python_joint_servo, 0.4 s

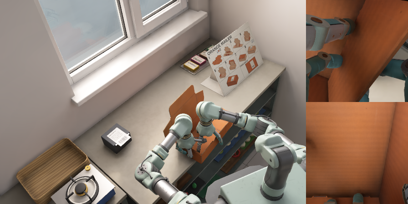R joints 65 11 -59 81 115 -139 -67, 537 -39 28, -2 3 -100, -100 1 2, 139, tips 0 -82 147, 70 40 147, -60 37 152. L joints 67 20 -66 93 113 -128 106, 521 73 29, 4 -5 -100, -100 8 -4, 23, tips 0 19 142, 20 -18 144, -12 3 138. Torso joints 263. Base. Camera -311 405 1291, 70 -17 -70, -35 -93 -13
right.servo_j([1.134, 0.189, -1.027, 1.421, 2.014, -2.433, -1.172])
right.gripper.move(0.139)
right.move_thumb(0.000, -0.082, 0.147)
right.move_index(0.070, 0.040, 0.147)
right.move_middle(-0.060, 0.037, 0.152)
left.servo_j([1.172, 0.357, -1.150, 1.626, 1.981, -2.231, 1.848])
left.gripper.move(0.023)
left.move_thumb(0.000, 0.019, 0.142)
left.move_index(0.020, -0.018, 0.144)
left.move_middle(-0.012, 0.003, 0.138)
torso.move(0.263)
base.move(0.000, 0.000, 0.000)

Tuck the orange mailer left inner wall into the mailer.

right.servo_j([1.142, 0.177, -1.036, 1.426, 2.031, -2.424, -1.154])
right.gripper.move(0.142)
right.move_thumb(0.000, -0.081, 0.147)
right.move_index(0.070, 0.039, 0.147)
right.move_middle(-0.091, 0.052, 0.131)
left.servo_j([1.166, 0.346, -1.151, 1.618, 1.972, -2.222, 1.853])
left.gripper.move(0.008)
left.move_thumb(0.000, 0.001, 0.131)
left.move_index(-0.013, 0.007, 0.119)
left.move_middle(0.008, 0.005, 0.125)
base.move(0.000, 0.000, -0.001)
